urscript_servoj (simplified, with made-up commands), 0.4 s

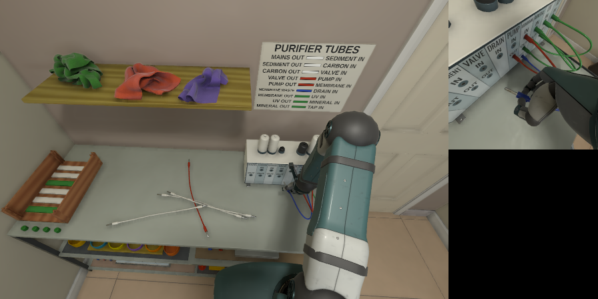R joints 17 55 114 -9 70, 537 -106 932, 24 52 -82, 23 -85 -47, 1, tips 18 35 105, 19 56 108, 7 45 63. Torso joints 844. Base. Head 2 48. Camera 19 176 1794, 67 2 -74, 4 -100 0
servoj([0.2946, 0.9557, 1.9927, -0.1606, 1.2192])
rq_move(254)
set_thumb([0.018, 0.035, 0.105])
set_index([0.019, 0.056, 0.108])
set_middle([0.007, 0.045, 0.063])
set_torso([0.844])
set_base([0.000, 0.000, 0.0000])
set_head([0.0356, 0.8386])

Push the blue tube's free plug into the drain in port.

servoj([0.3249, 1.0307, 1.7808, 0.0073, 1.4559])
set_thumb([0.021, 0.055, 0.093])
set_index([0.024, 0.036, 0.093])
set_base([0.000, 0.000, -0.0004])
